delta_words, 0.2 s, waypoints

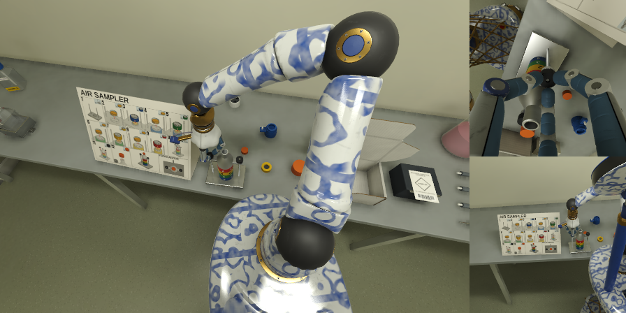R -86 614 367, 0 100 0, 23 0 97, 16, tips 0 -16 147, 14 8 147, -14 8 146. Base. Head -6 60. Camera 781, 0 87 50, 100 0 0

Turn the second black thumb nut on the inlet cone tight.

R up 1 tipaway 0 close 1t500500500i500500500m500499500 B500500500
